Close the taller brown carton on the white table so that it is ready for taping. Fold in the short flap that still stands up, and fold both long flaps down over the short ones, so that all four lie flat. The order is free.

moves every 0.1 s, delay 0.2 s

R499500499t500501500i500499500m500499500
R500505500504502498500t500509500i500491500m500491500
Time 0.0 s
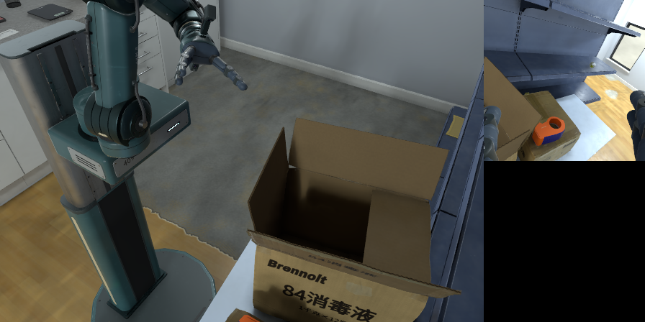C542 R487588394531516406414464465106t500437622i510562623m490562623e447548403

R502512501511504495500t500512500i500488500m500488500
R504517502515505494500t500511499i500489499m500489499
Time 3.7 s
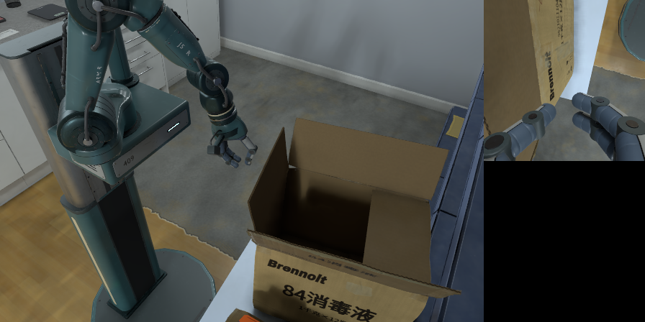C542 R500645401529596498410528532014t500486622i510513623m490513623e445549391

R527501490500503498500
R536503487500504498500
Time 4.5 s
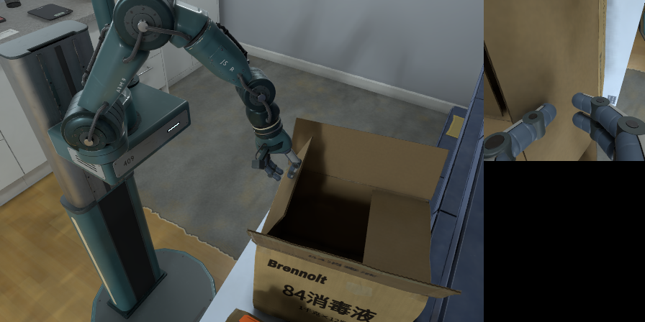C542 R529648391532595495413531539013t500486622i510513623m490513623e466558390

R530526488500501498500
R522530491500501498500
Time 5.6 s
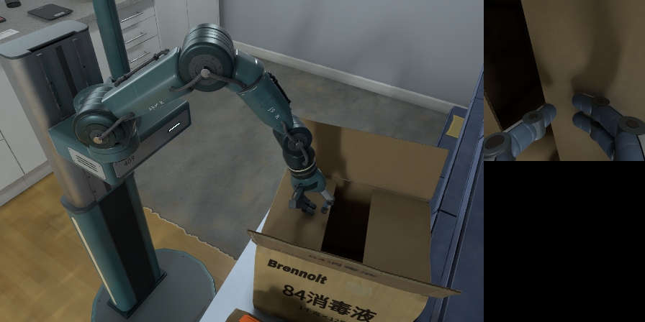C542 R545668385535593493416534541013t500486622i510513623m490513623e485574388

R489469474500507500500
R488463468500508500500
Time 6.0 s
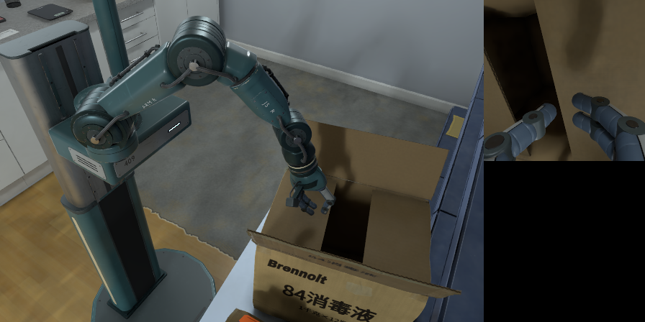C542 R543658376534593491419535548013t500486622i510513623m490513623e478566384

R488465465500509500500
R487466463500510500500
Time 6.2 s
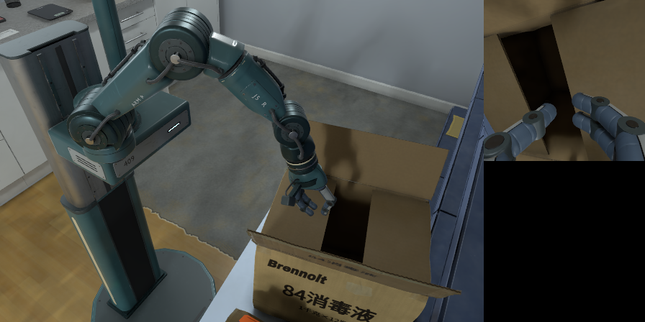C542 R540650369534593488423535554013t500486622i510513623m490513623e473563381

R487468462500510500500
R486472460500510500500
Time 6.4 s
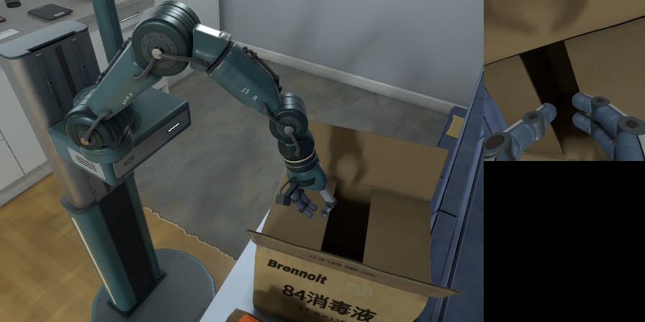C542 R537642361533593486427534559013t500486622i510513623m490513623e469560378

R485478457500511499500
R484486455499512499500
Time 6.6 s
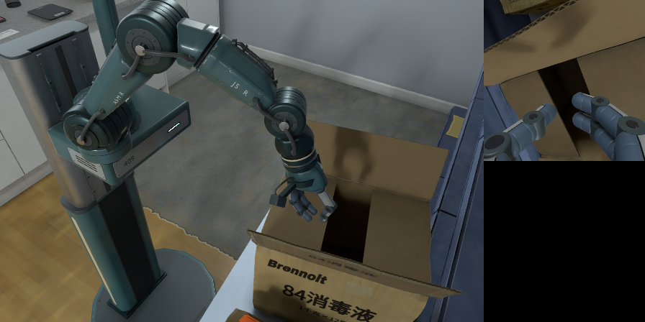C542 R535637354532593484430534563013t500486622i510513623m490513623e467559377

R484500455499511500500e495509481
R485514457499510500500e500513479
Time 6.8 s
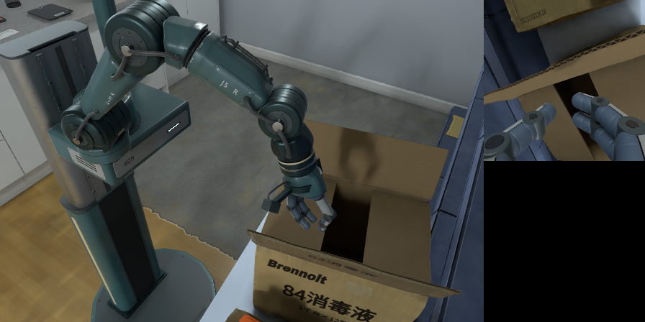C542 R532631342531593481438535570013t500486622i510513623m490513623e463558372

R488527465499508499500
R491534475500506499500
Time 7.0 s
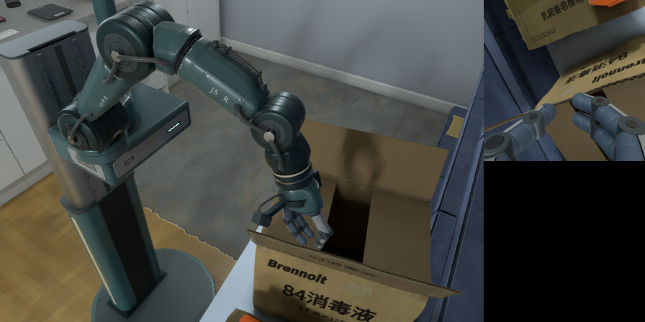C542 R528633332529593478444535575013t500486622i510513623m490513623e463561368

R494530485500504500500
R496520492499502500500
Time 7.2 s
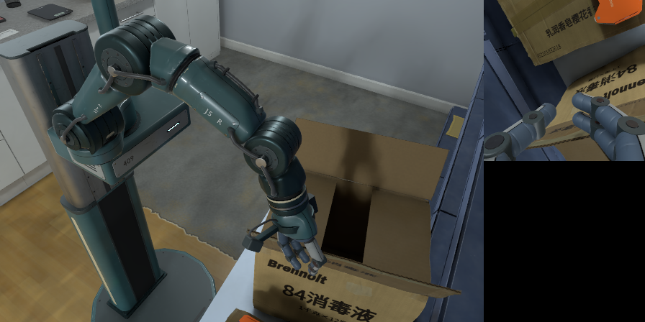C542 R526639325528593477448535578013t500486622i510513623m490513623e464565364

R498509498
hold
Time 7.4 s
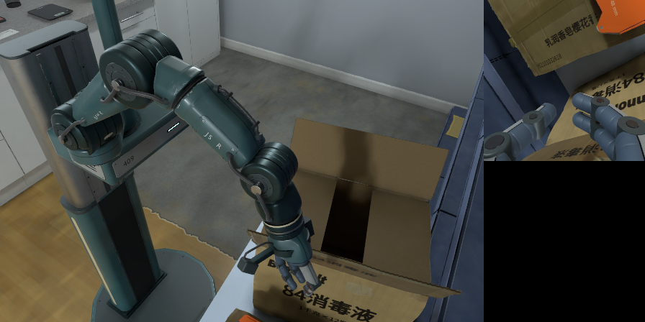C542 R525645322527593476450535579013t500486622i510513623m490513623e465566363

hold
hold
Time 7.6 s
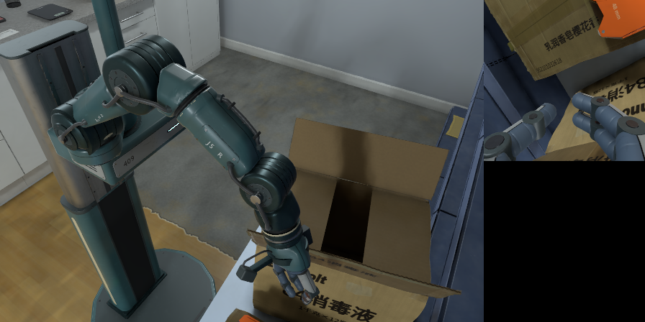C542 R525647321528593475450536579013t500486622i510513623m490513623e466567362

hold
hold
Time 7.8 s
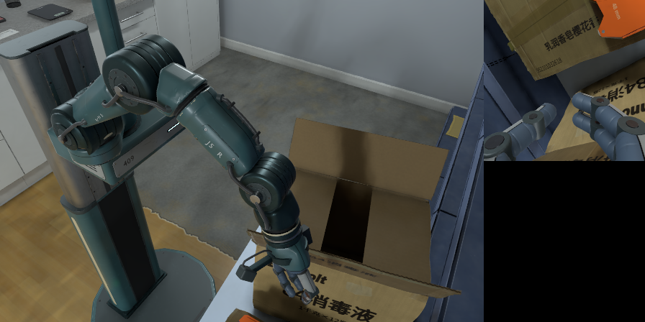C542 R525647322527593475450536579013t500486622i510513623m490513623e466567362

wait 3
R504499514500497500500
R509498529500494500500
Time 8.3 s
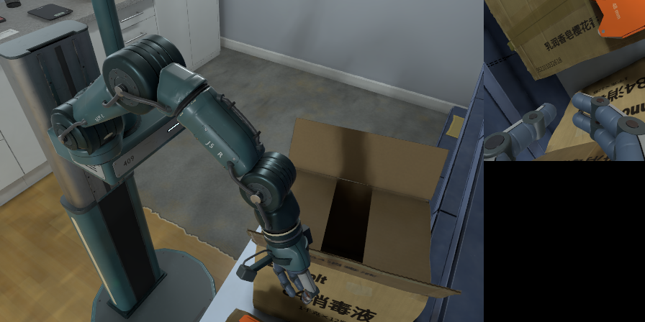C542 R525647322528593475450536579013t500486622i510513623m490513623e466567362

R513497537500492500500
R515497541501490500500
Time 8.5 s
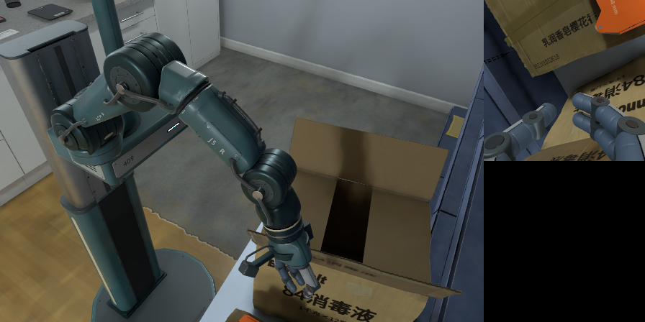C542 R527647328529593477447536577013t500486622i510513623m490513623e466566365

R515497543501489501500
R514497542500490501500
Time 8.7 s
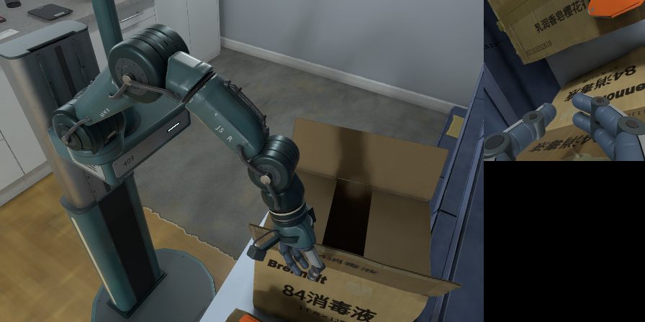C542 R531646336530593479441535573013t500486622i510513623m490513623e468564369

R514498542500490500500
R514501542500489500500
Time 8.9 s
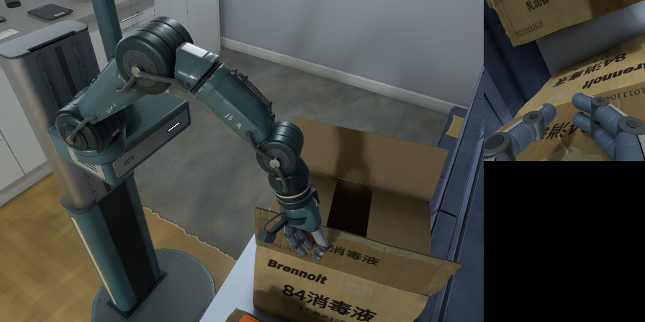C542 R534646346531593482435535568013t500486622i510513623m490513623e469563373

R514507542500489500500
R514513540501490500500
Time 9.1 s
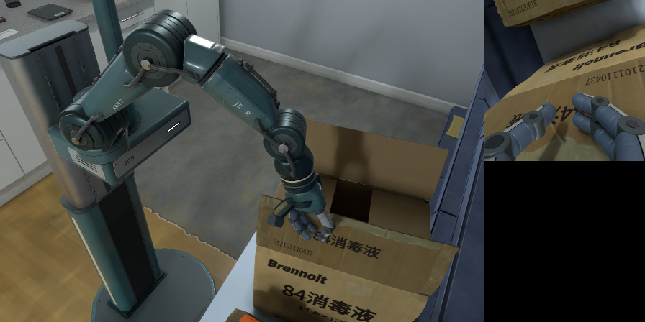C542 R537646353532593483431535564013t500486622i510513623m490513623e470563374

R512520536501490500500
R511526532500491499500
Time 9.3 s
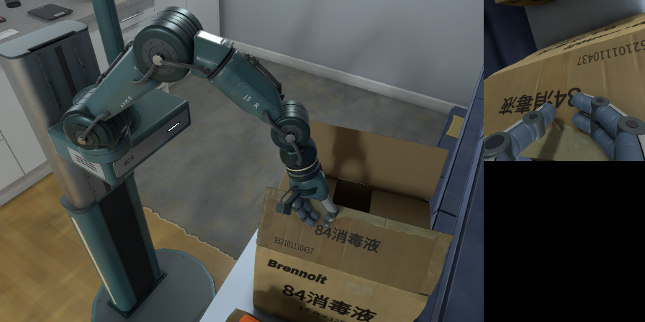C542 R540648362533593486426535558013t500486622i510513623m490513623e473563378

R508531524500494499500
R505532517500496500500
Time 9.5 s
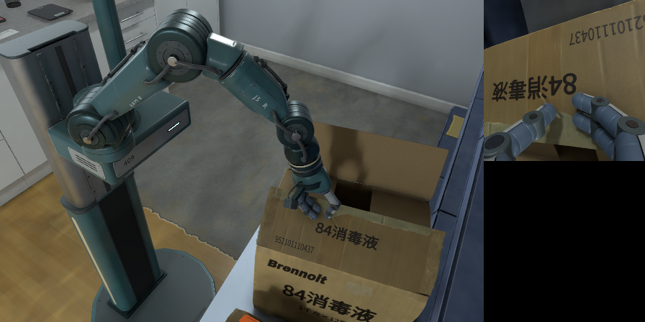C542 R544655371534593489421535551013t500486622i510513623m490513623e478567383

R502527510500497500500e510519503
R499519504e505516500
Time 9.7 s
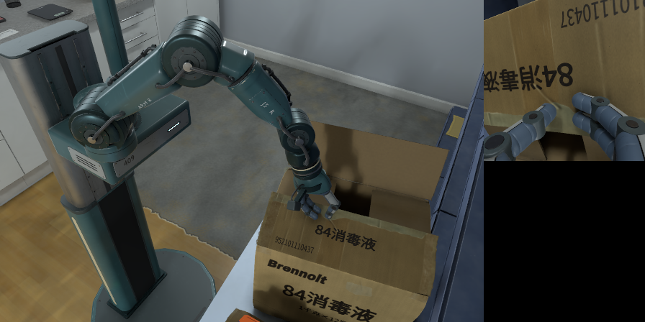C542 R545662376534593490420535549013t500486622i510513623m490513623e482571384

R498509500e504506500
hold
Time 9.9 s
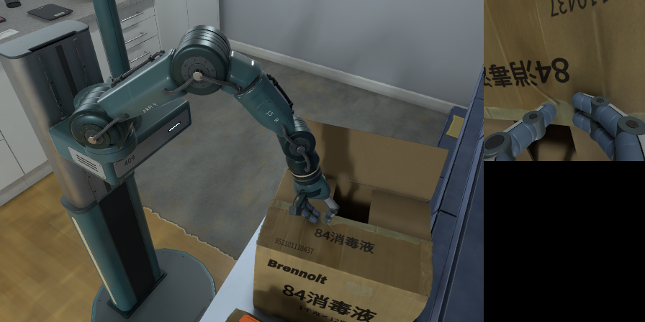C542 R546666377534593491419535547013t500486622i510513623m490513623e483573384

hold
Ri500503501
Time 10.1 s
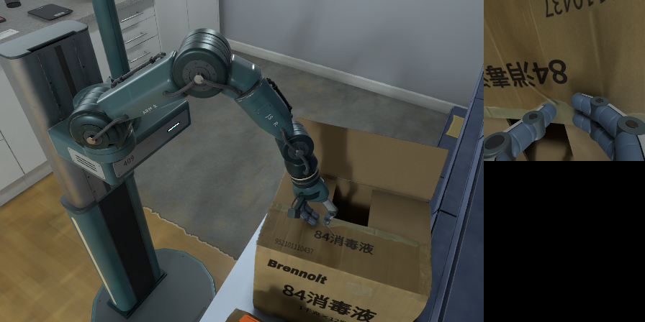C542 R545667377535593491419535547013t500486622i510512622m490513623e484574384

R499499501
R502490509500497500500
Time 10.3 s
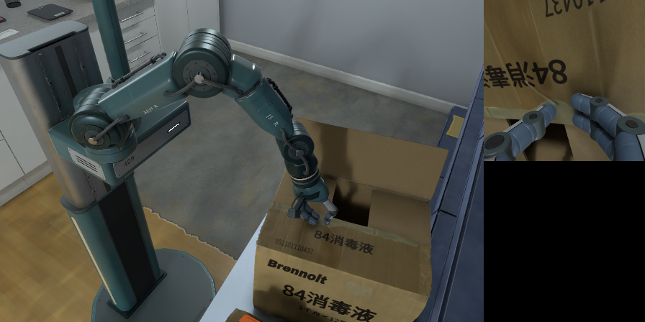C542 R545667377535593491419535548013t500486622i510512622m490513623e484574384

R506479519500495500500i500503501
R509469529500493499500i500501500
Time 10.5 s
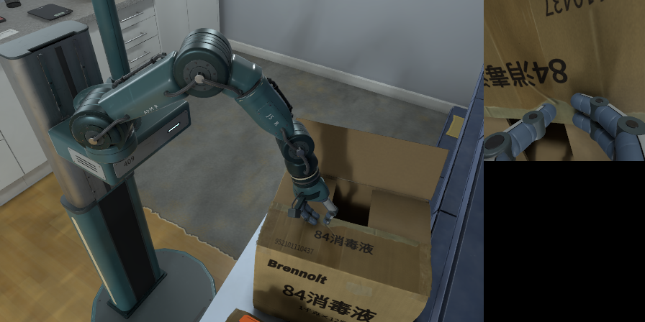C542 R546667377535593491419535547013t500486622i510513623m490513623e484574385

R511464535500491499500
R512464537500490500500i500499500
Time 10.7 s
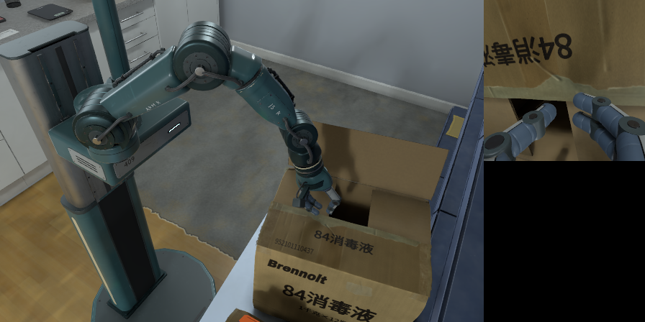C542 R548659384536593493416535542014t500486622i510515623m490513623e483570388

R513465538500490500500
R514466539501491499500
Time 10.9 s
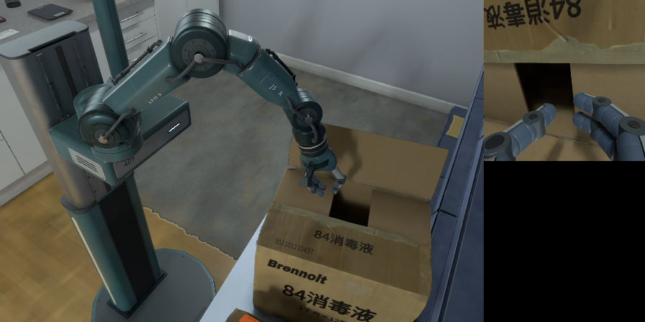C542 R551651393536593496413535535014t500486622i510514623m490513623e482567392

R514468540501491499500
R514470541500490499500
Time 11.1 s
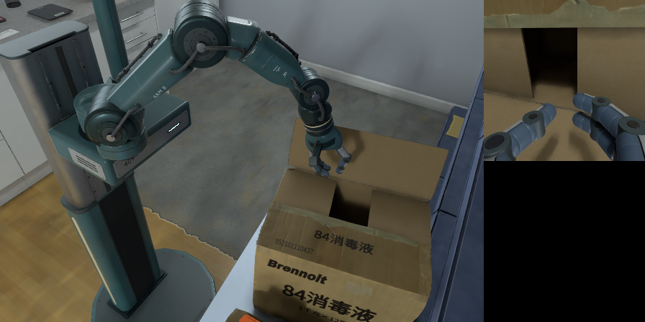C542 R555644402537593499411535529014t500486622i510514623m490513623e483565396

R514473543500490499500
R515478545500490499500
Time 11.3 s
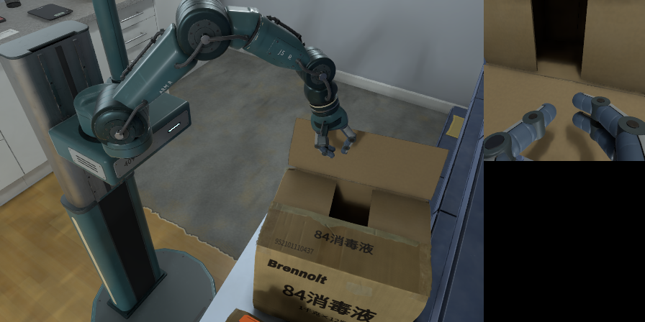C542 R558637411537593501409536522014t500486622i510514623m490513623e484564400

R516484546500490499500
R516496547500491499500
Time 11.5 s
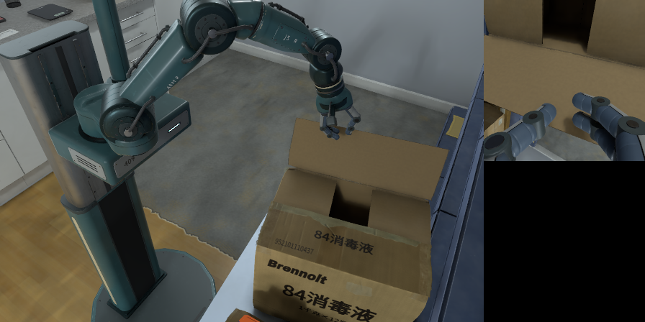C542 R561633418537593504408536517014t500486622i510514623m490513623e485564402

R515509545501492499500
R512525537501493498500
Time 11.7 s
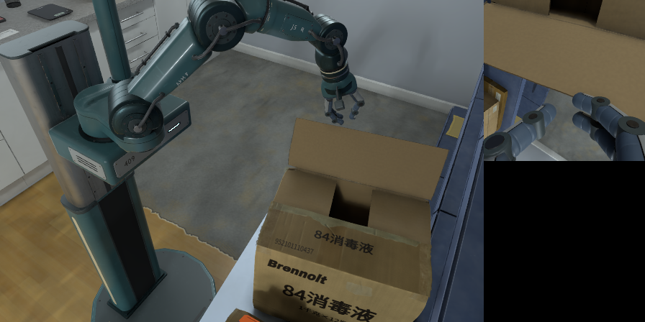C542 R565631429537593506408537510014t500486622i510514623m490513623e488565408

R508535526500495498500
R504531514500497499500
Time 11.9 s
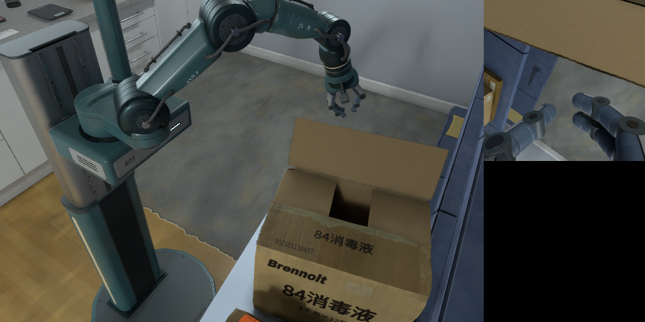C542 R569637441537592509407537504014t500486622i510514623m490513623e494570416

R501522506
R499511502
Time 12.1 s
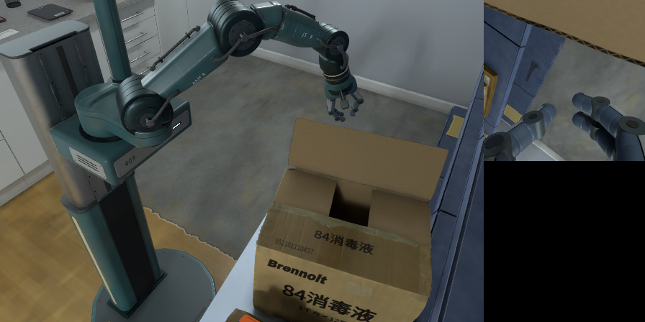C542 R570643444538592510407538501014t500486622i510514623m490513623e496573417

hold
hold
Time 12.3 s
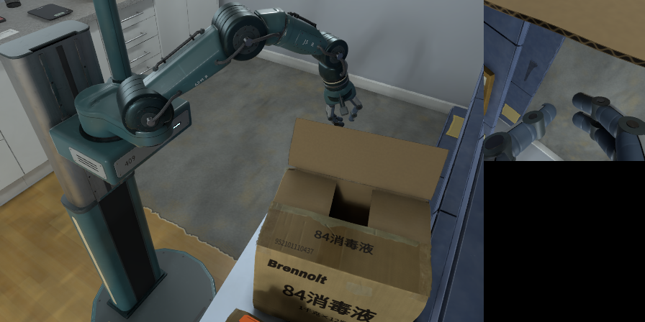C542 R571647445538592510407538501014t500486622i510514623m490513623e498576419

hold
hold
hold
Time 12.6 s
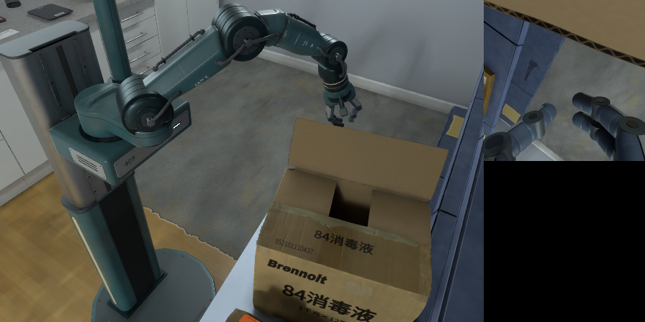C542 R571647445538592510408538501014t500486622i510514623m490513623e498576419

R497499499
R497499498
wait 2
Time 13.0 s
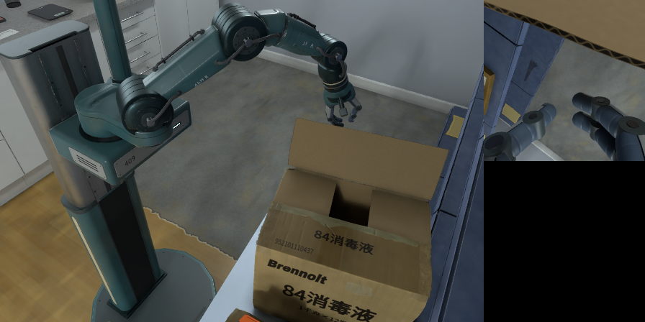C542 R570647445538592510408538501014t500486622i510514623m490513623e498575419

hold
R493499487500502500500
R488498473500504500500e491496483
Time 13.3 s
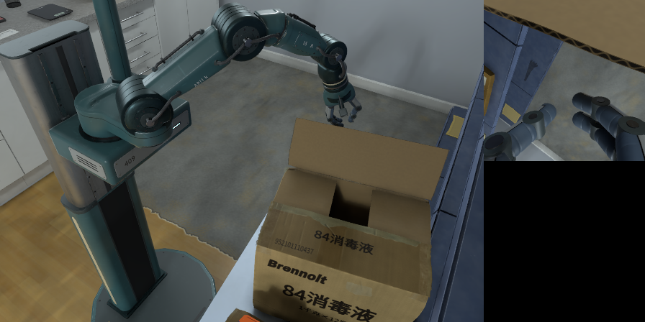C542 R570647444538592510408538501014t500486622i510514623m490513623e498575419

R485496463500506501500
R483496459500508501500
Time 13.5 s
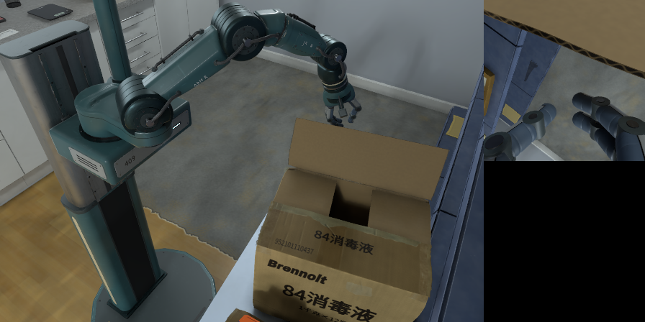C542 R569647441538592509407538503014t500486622i510514623m490513623e495574415

R483497459500508501500
R483497460500508501500
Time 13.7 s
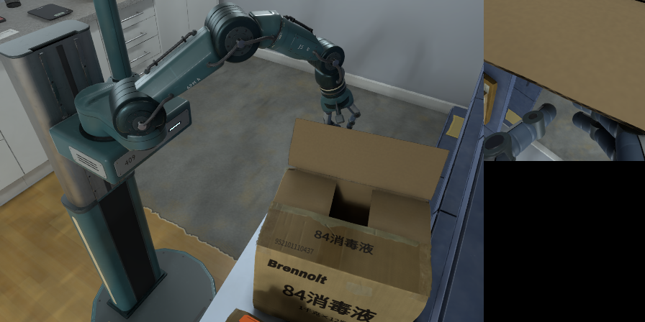C542 R567646434538592508407537506014t500486622i510514623m490513623e494573412

R483499459500509501500
R483501459500509501500
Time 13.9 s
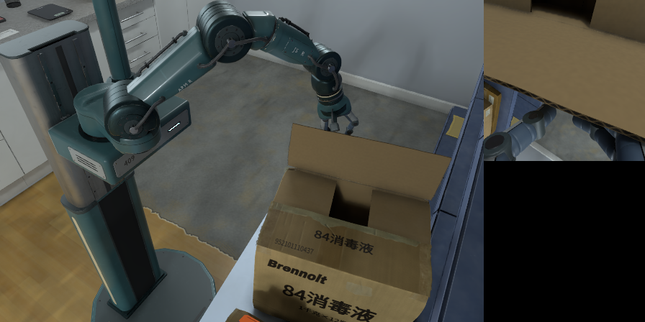C542 R563646425538592506408537512014t500486622i510514623m490513623e491570407

R484506460500509501500
R484513461500509501500
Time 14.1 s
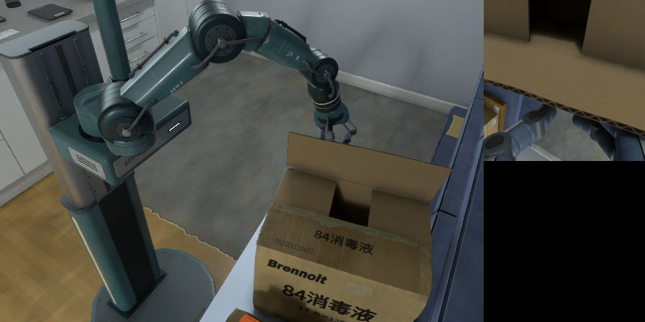C542 R559646414537593503409536520014t500486622i510514623m490513623e486567400

R485520465500508500500
R487526469499507500500
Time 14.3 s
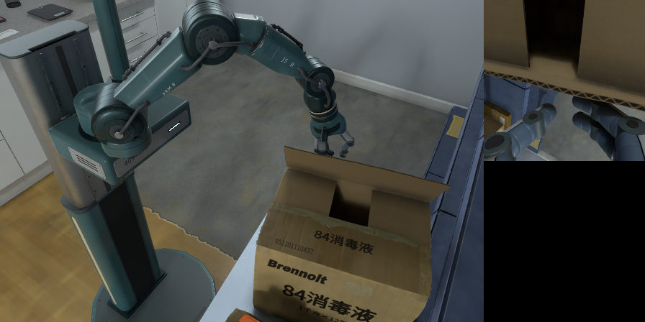C542 R557647407537593501410536525014t500486622i510514623m490513623e485567398

R490530476499506501500
R493531483500504500500
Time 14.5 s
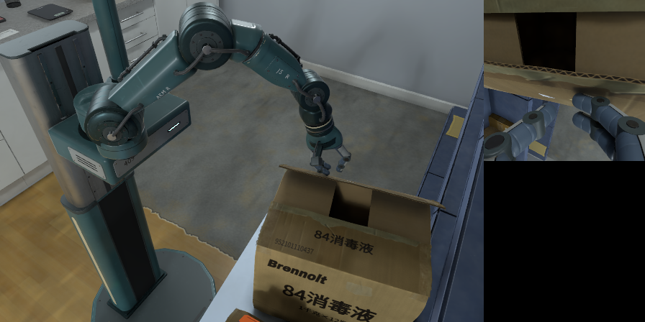C542 R554652399537593499412535531014t500486622i510514623m490513623e484568395

R495527490
R497519496500501500500
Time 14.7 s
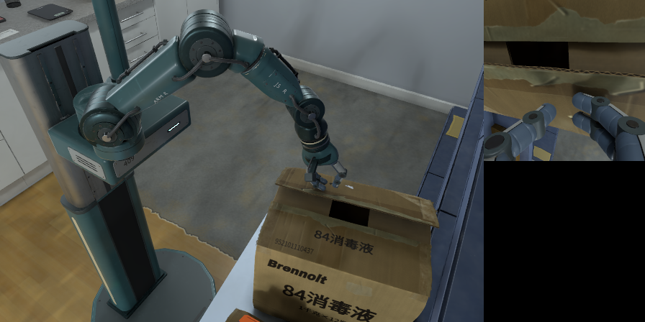C542 R551660393536593496413535535014t500486622i510513623m490513623e486572392

R498509499
R498502500
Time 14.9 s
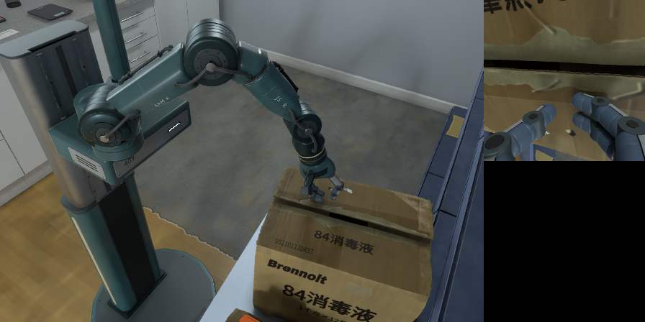C542 R551665391536593496413535536014t500486622i510513623m490513623e487574391

hold
Ri500503501
